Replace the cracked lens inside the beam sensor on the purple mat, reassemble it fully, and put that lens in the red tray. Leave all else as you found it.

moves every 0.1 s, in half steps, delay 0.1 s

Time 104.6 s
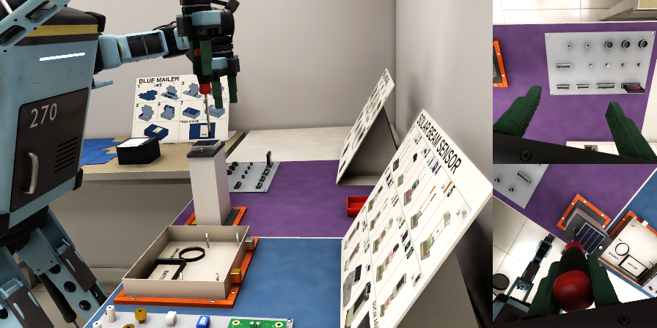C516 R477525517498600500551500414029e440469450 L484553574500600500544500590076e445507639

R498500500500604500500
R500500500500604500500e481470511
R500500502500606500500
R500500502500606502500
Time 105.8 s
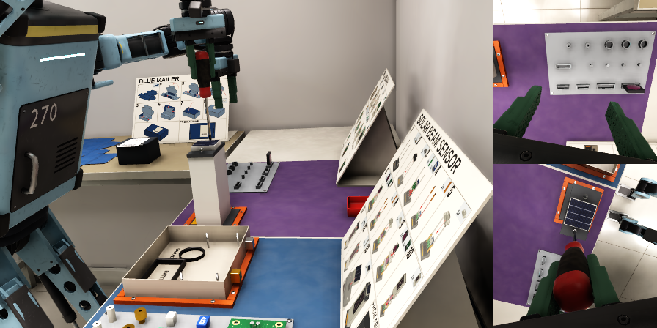C516 R477526517500600501405501469029e431457455 L484553573500600500544500590076e445507640

R500506500500416500500
R500506498500398500500
R502506498500392500500
R502506498500392500500
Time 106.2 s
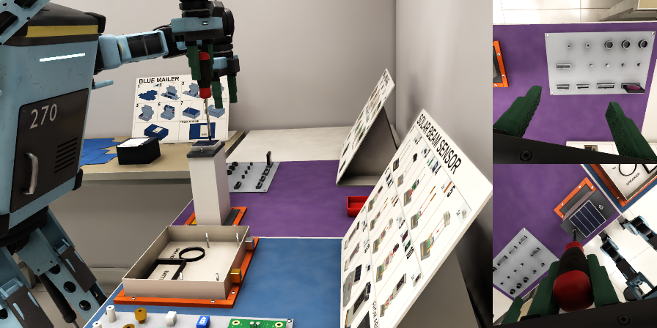C516 R477527517499600501442500419029e436462452 L484553573500600500544500590076e445507640

R502506498500392500500
R500506498500392500500e514522493
R500506500500392500500
R500506500500392500500
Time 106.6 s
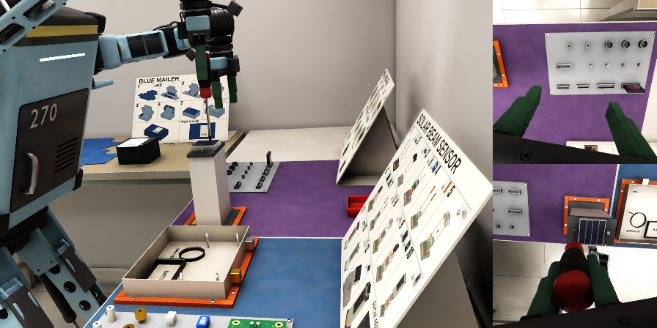C516 R477527517499600500519500402029e439468450 L484553573500600500544500590076e445507640

R502506498502394500500
R502506498502392500500
R502506500500392500500
R502506500500392500500e506512500
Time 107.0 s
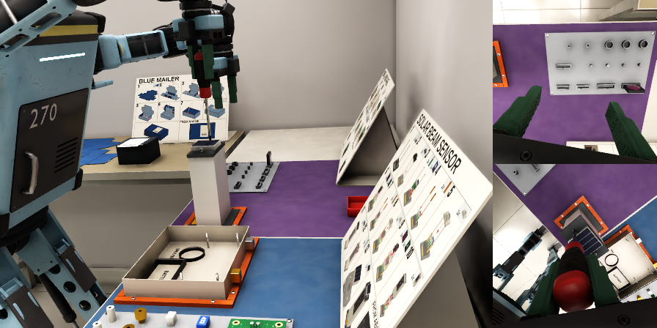C516 R477527517499600499584500446029e442473449 L484553573500600500544500590076e445507640

R502506500500392500500
R500506500500394500500
R500506500500394500500e508518496
R502506500500392500500
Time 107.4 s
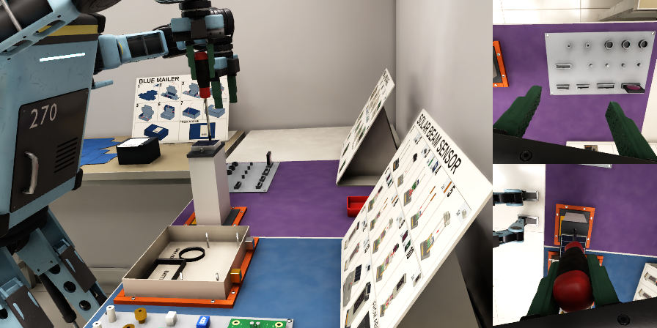C516 R477527517500600498597500523029e444476448 L484553573500600500544500590076e445507640

R502506500500392500500
R502506500500392500500
R500506500500392500500
R500506500500392500500e506518494
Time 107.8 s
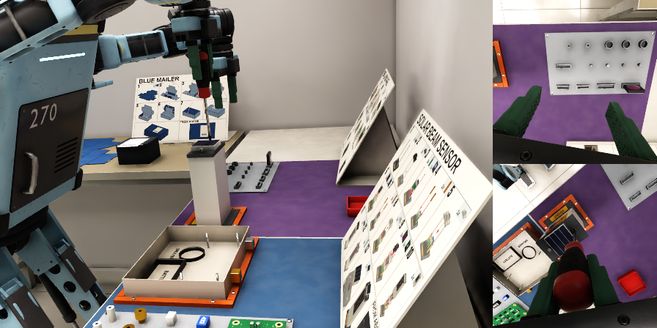C516 R477527517501600499551500586029e445480447 L484553573500600500544500590076e445507640

R502506500500392500500
R502506500500394500500
R502506500500400500500
R500506500500436500500
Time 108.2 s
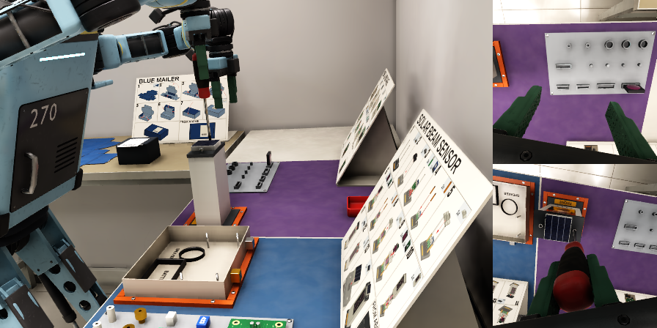C516 R477527517502600500482500598029e447484447 L484553573500600500544500590076e445507640

hold
hold
hold
R502496500
R502486500500506500500
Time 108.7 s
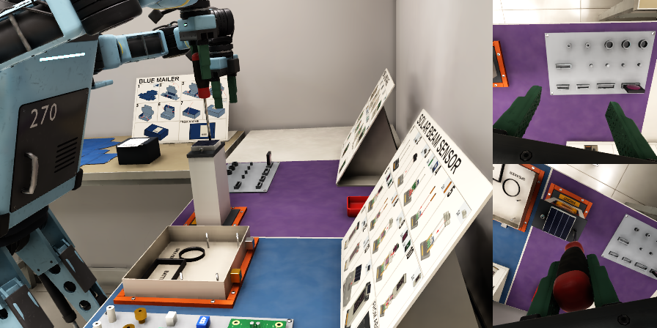C516 R477527517502600500456501590029e447486447 L484553573500600500544500590076e445507640

R500484500500544500500e494482502
R498492498500584500500e492474502
R500496498500602500500
R500498500500606502500
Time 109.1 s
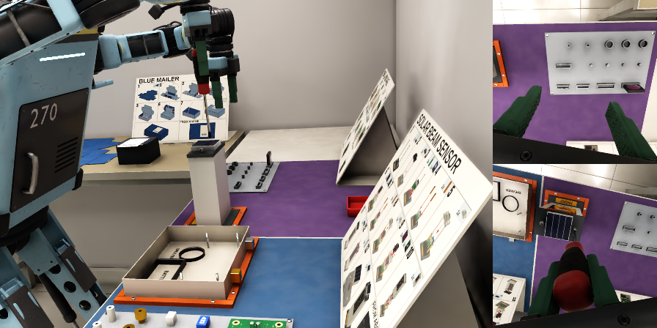C516 R477525517502600500488501599029e446482447 L484553573500600500544500590076e445507640

R500498500500606502500
R500500500500604500500
R500500500500606500500
R500500500500606500500
